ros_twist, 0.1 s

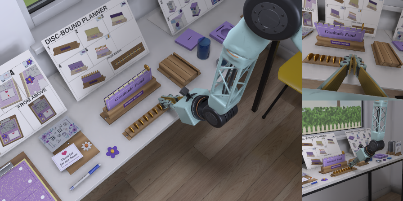R 984 131 50, 80 -2 -60, -3 -100 0, 4. Camera 374 698 1186, 46 -37 -80, -69 -72 -6

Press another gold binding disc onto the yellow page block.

twist: {linear: {x: 0.102, y: -0.006, z: 0.137}, angular: {x: 0.00, y: 0.00, z: 0.00}}
gripper: {position: 0.000}
